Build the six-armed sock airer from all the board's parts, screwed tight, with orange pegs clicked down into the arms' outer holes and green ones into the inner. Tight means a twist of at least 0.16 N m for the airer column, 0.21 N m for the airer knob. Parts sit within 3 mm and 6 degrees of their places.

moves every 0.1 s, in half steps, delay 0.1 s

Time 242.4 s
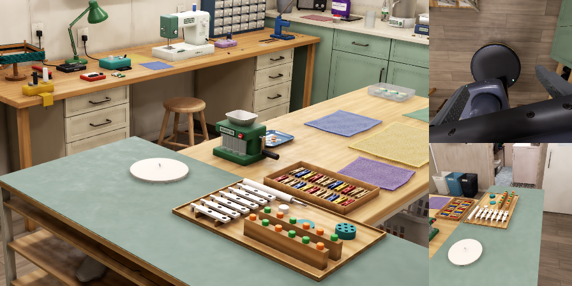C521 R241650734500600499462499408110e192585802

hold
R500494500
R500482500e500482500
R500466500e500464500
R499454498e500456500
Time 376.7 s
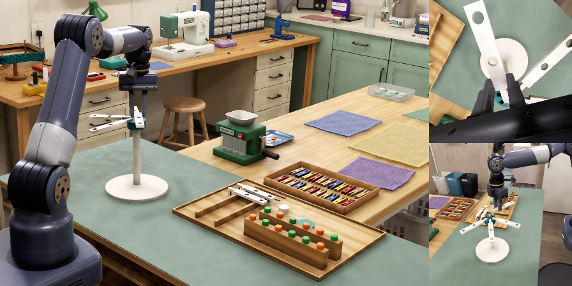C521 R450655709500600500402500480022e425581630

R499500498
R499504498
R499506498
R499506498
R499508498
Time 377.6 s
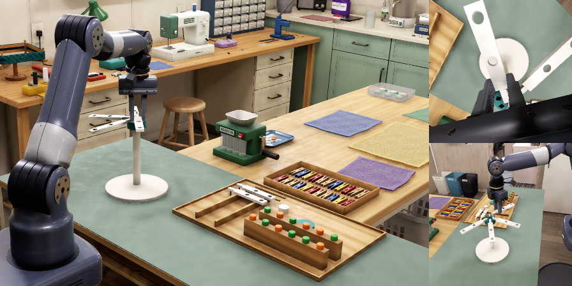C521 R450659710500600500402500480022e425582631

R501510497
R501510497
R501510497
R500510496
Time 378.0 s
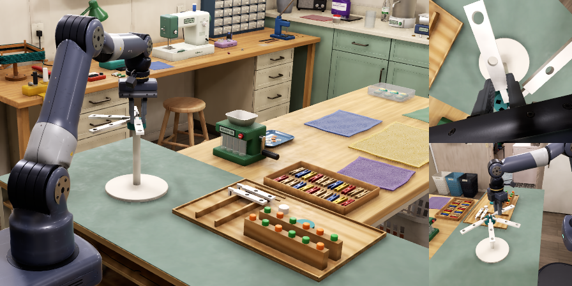C521 R450661710500600500402500480022e426582631

R500510496
R501506497
hold
hold
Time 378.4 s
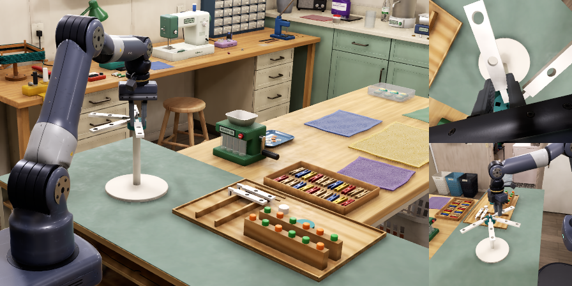C521 R450663710500600501402500480022e426582632

R501498497
hold
hold
hold
hold
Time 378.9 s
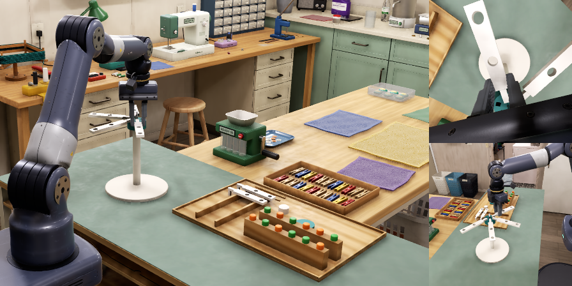C521 R450663710500600500402500480022e426582632

hold
R499500498500500500512
hold
hold
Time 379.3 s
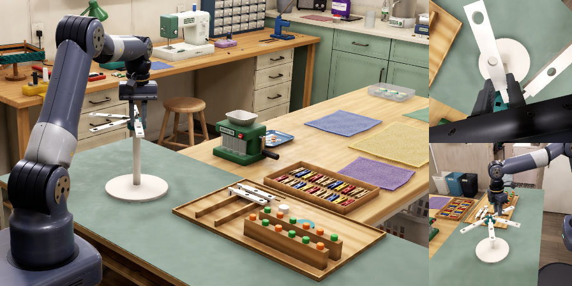C521 R450663710500600500402500480026e426582632

hold
R500488496
R500470496
R516458497500498500500
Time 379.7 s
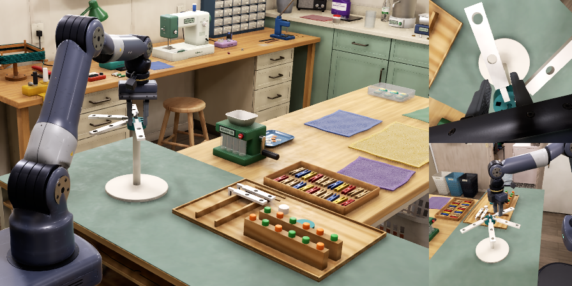C521 R450661710500600500402500480034e426582632

R545460497500492500500
R578466497500486500500
R605468497500482500500
R623474498500478500500
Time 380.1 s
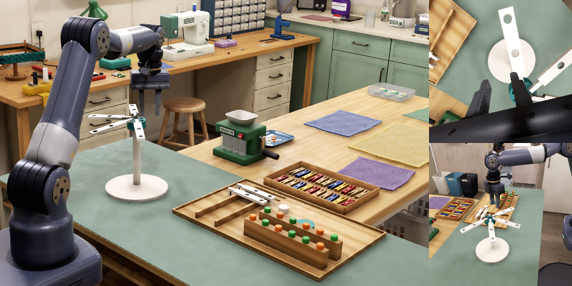C521 R462653710500600500404500473034e429583632

R626488496500476500500
R624510497500476500500
R617536496500476500500
R607560497502474499500
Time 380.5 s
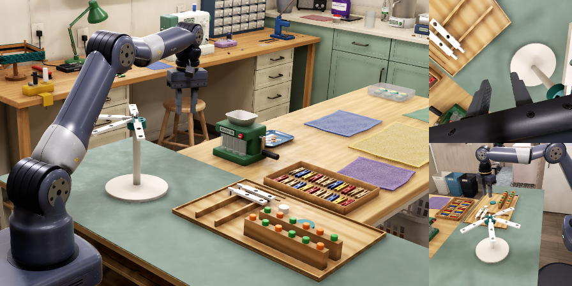C521 R489653709500600500410499457034e443592637

R597580494502474499500
R582594497501476497500
R572602497499478498500
R565604496500478500500
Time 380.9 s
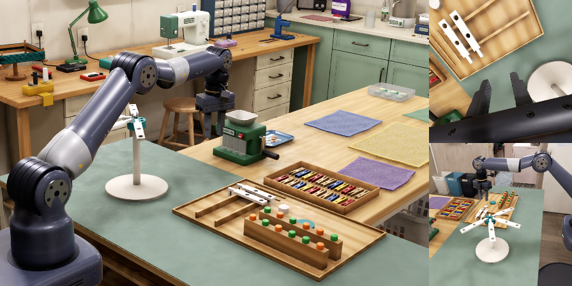C521 R509671709500600500420500440034e456605642

R565606496502480499500
R558596497502482499500
R549584497502484499500
R537566498502486499500
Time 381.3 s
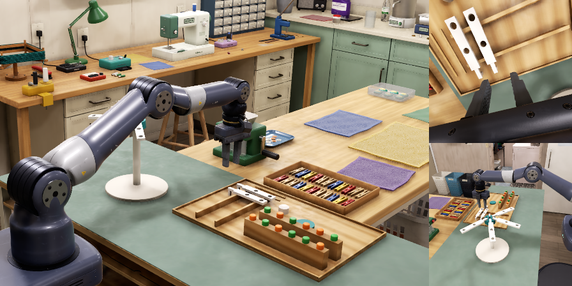C521 R523695709500600500431500428034e468626646

R525548497499492498500
R514534498499496498500
R508528498
R504520498
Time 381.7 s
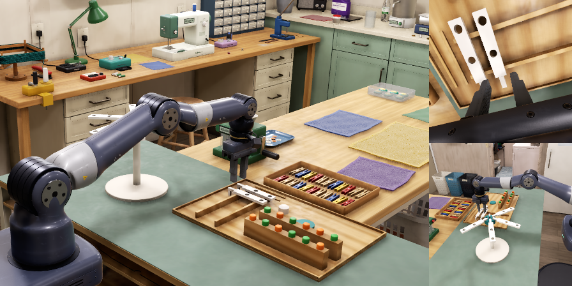C521 R527703708500600499434500425034e470633647

hold
hold
hold
R499498498500498500500
R499500498
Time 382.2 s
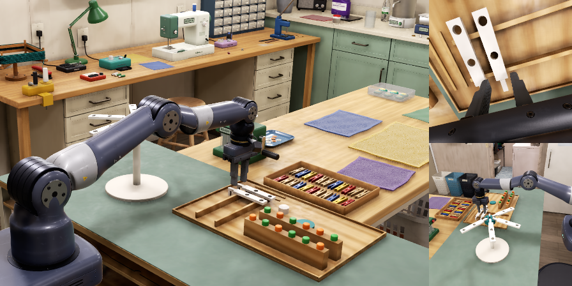C521 R528706708500600500434500425034e471635647

R499510498
R497520499
R496528497
R498528496
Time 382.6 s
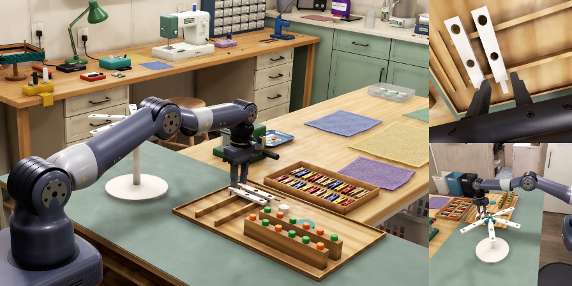C521 R528708709500600499434500425034e471636648

R499524498503500501500
R499518498
R499510498500500500500
hold
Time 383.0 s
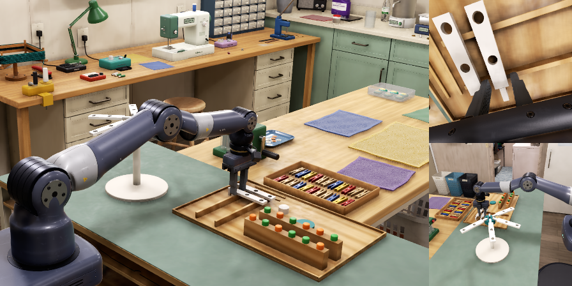C521 R528714709500600500434500425034e471638648

R499498498
R499496498500500500466
hold
hold
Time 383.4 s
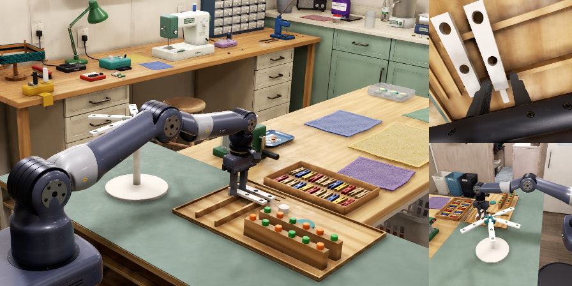C521 R528714709500600500434500425024e471639648

hold
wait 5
R497498499
hold
hold
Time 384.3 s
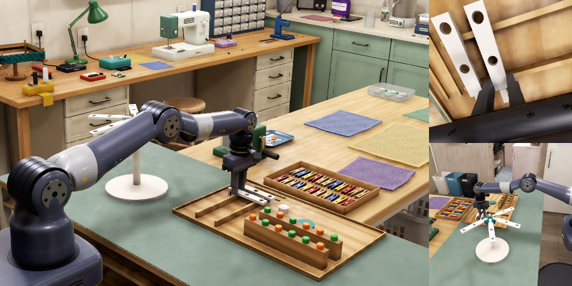C521 R528714709500600500434500425022e471639648

hold
R499480498
R498458496
R487426495502496499500
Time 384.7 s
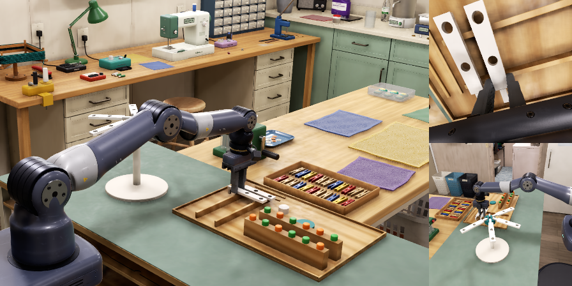C521 R527711709500600500434500425022e471638648

R475404494500492500500
R464386493500490500500
R458388491500490500500
R454384491500488500500
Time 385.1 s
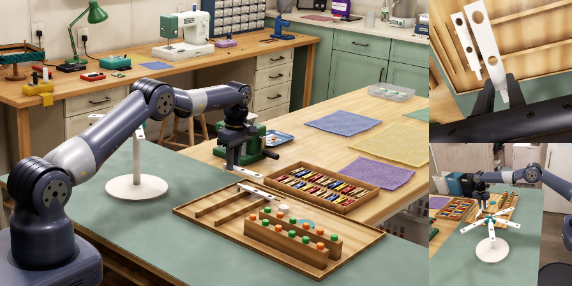C521 R522691708500600500439500421022e467623645

R452382492498488501500
R450384492498488501500
R446386494500486500500
R435396497501486502500
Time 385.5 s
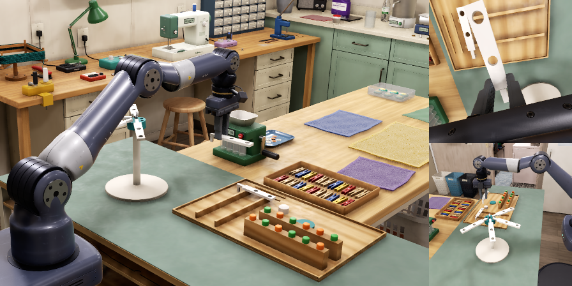C521 R511666707500600500446500416022e459607641

R422408503501486502500
R406430511500484500500
R390456520500484500500
R382486526498486501500
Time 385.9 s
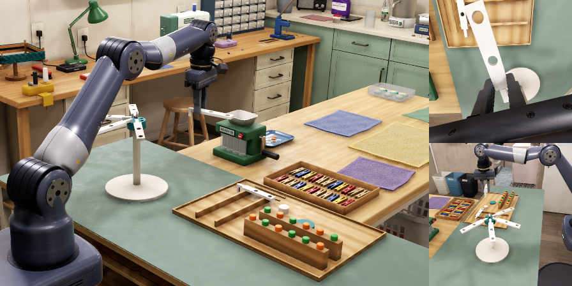C521 R493648708500600500456500410022e448596638

R387508528498488501500
R398518528500488500500
R410520524501490502500
R432518516501494502500
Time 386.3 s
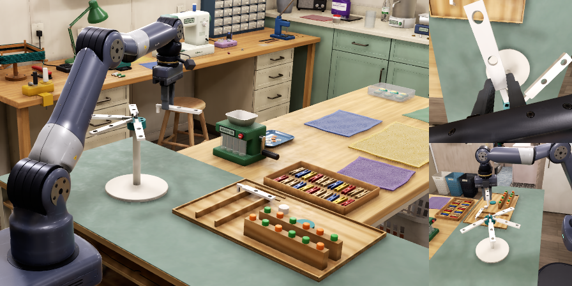C521 R467651716500600499466500406022e434590639

R452516511500496500500
R471516505
R485518500501498502500
R495510498
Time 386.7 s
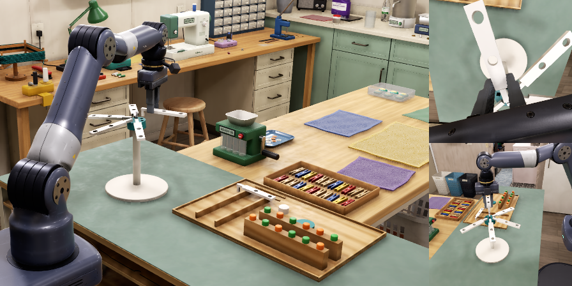C521 R460655718500600499468499405022e431589639

hold
R501498497
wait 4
R503498496
hold
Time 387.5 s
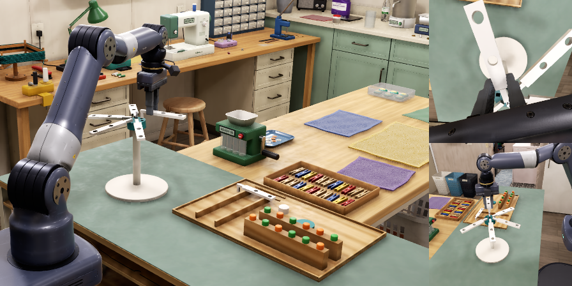C521 R460655718499600500468499405022e431589639

hold
hold
R498500496501498497500
R499502498
R499504498499498498500
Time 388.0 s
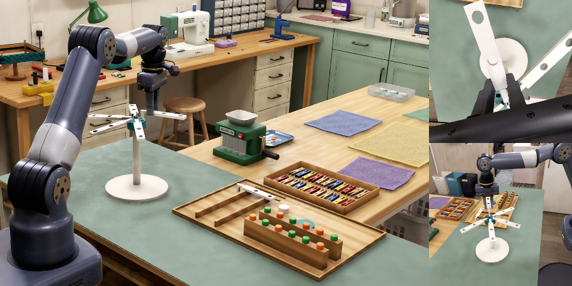C521 R460656718500600500469500405022e431589639

R499506498499498498500
R499506498499498498500
R501506497
R501508497
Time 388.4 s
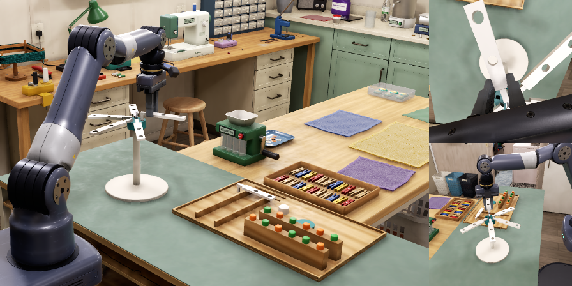C521 R460658718502600499470500405022e431590640

R500510496
R500510496
R501508497
R501508497
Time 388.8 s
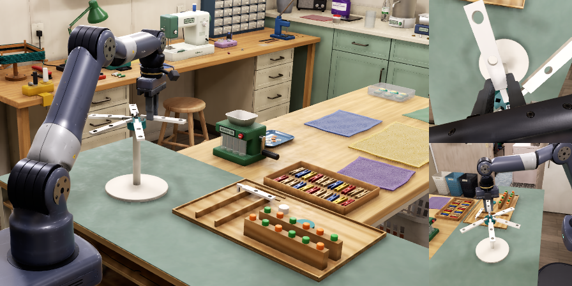C521 R460660718502600499470500405022e431590640

R501510497
R500510496
R500510496
R501506497
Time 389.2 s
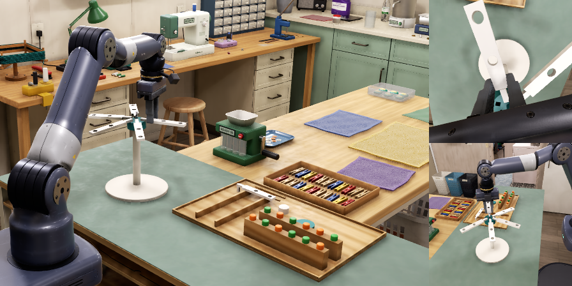C521 R460662718502600499470500405022e431590640

R501498497
hold
hold
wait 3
R498498496500500500512
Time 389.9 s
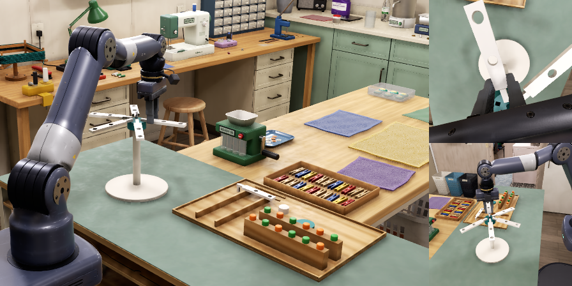C521 R460662718502600499470500405022e431590640

hold
hold
R501498497
hold
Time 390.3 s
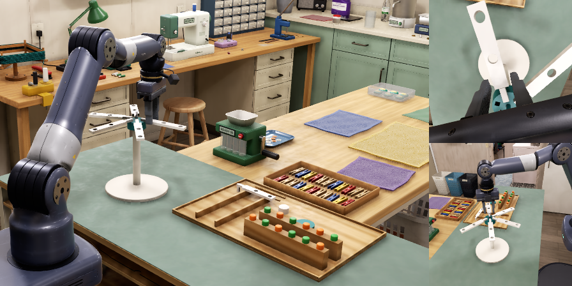C521 R460662718502600499470499405034e431590640

R501484497
R503466496
R522462494502502499500
R548470493504504498500
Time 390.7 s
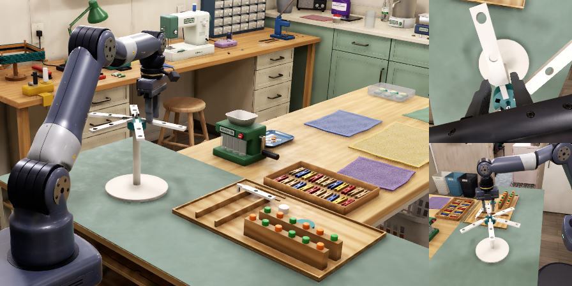C521 R460659718502600499470499405034e431590640

R580480491505508497500
R605486488505512497500
R621496485505514497500
R624508486506516495500
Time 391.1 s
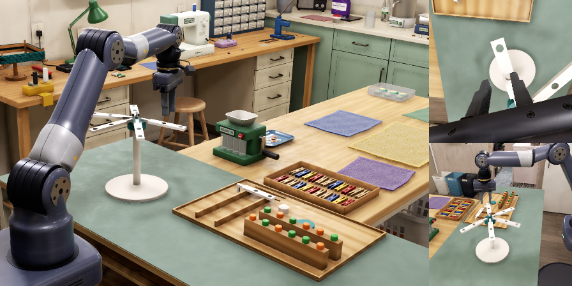C521 R476654717503600502465503407034e438592640

R620526488508516494500
R611544488509516496500
R603564489509516496500
R591576491506516495500
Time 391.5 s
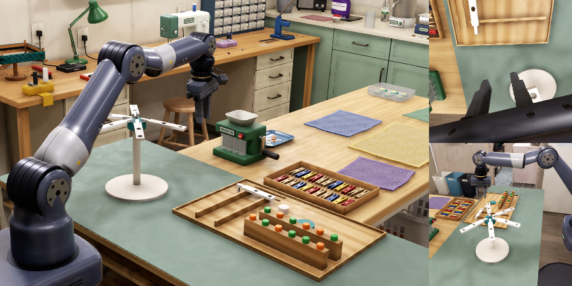C521 R505662714507600507452510413034e453602641

R584588491507516497500
R575594491509514496500
R573598490509514496500
R567596493507514497500
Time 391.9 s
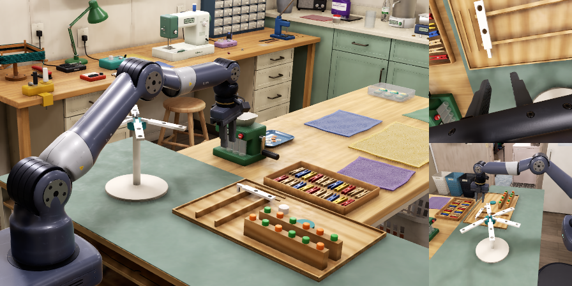C521 R522681713510599512443516419034e463613642

R557584495507512497500
R546570494505510497500
R531550496504506498500
R523540498504504498500
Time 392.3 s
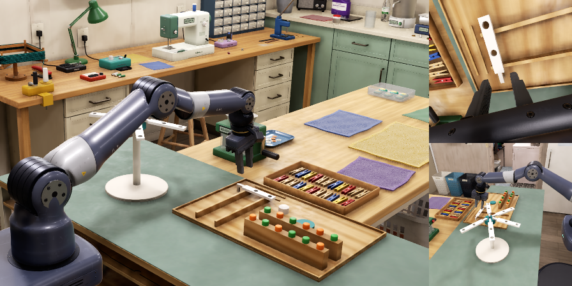C521 R533697712513598515437519424034e469623643

R513530500
R507524501502502499500
R502514499
hold
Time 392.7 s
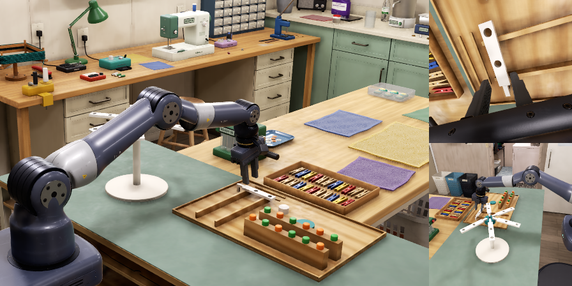C521 R537705712514598516436521426034e471629644

R499500498
hold
hold
R500508500
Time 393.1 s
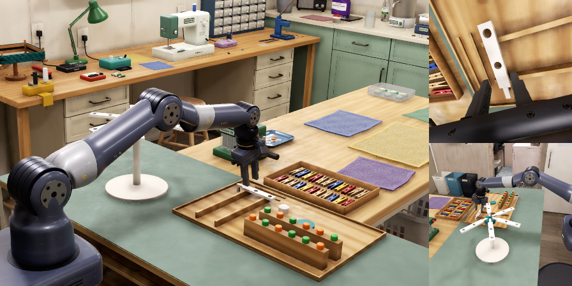C521 R537706712514598516436521426034e471629644

R503520501
R503528501
R504528500500500500500
R503524501
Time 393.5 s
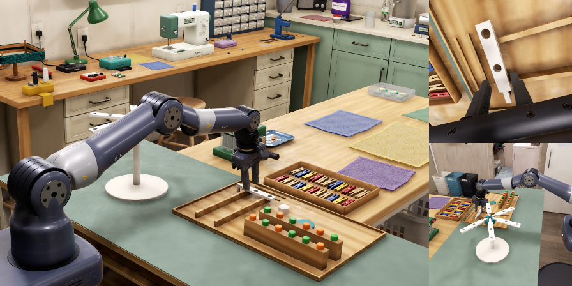C521 R538710713514598516436521426034e472632645

R503520501
R501510502
hold
R499498498
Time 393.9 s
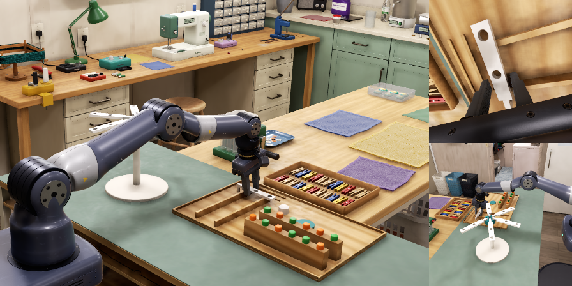C521 R539715713514598516436521426034e473637646

R499498498500500500466
hold
hold
hold
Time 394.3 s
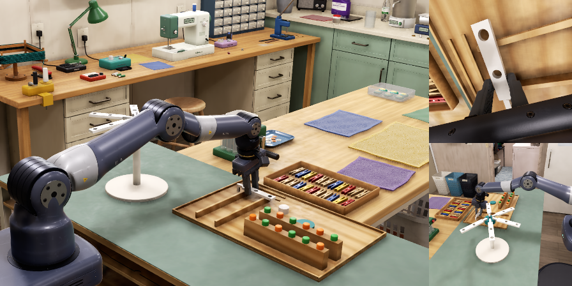C521 R539714713513598516436521426023e473637646

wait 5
R497500499
hold
hold
hold
R499480498
R496458497500498500500
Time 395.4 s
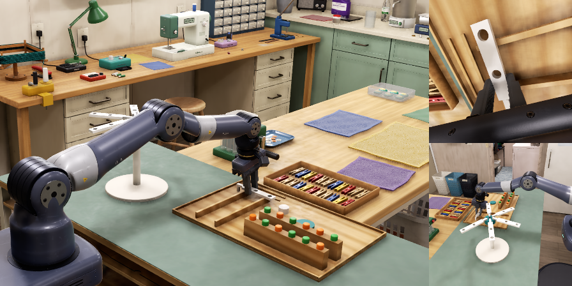C521 R538713714513598516436521426023e473636646

R489424496498490501500
R480400494496480502500
R472384491496470502500
R464382488496462502500
